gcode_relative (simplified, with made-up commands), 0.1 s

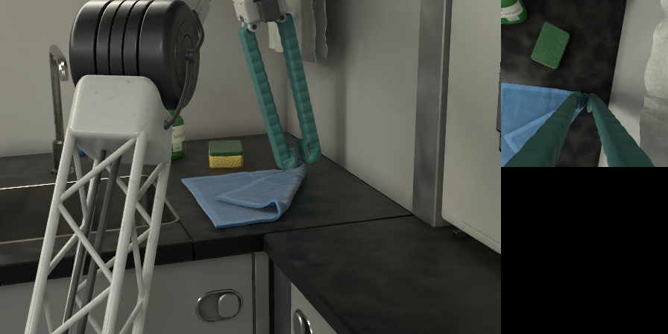R 992 -164 1124, 12 -22 -97, 46 -85 25, 14. Camera -492 -319 1527, 95 16 -28, 16 -99 -2

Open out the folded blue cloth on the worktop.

G91 G1 X0.0 Y0.1 Z0.0 A0.0 B0.0 C0.0 S14.3
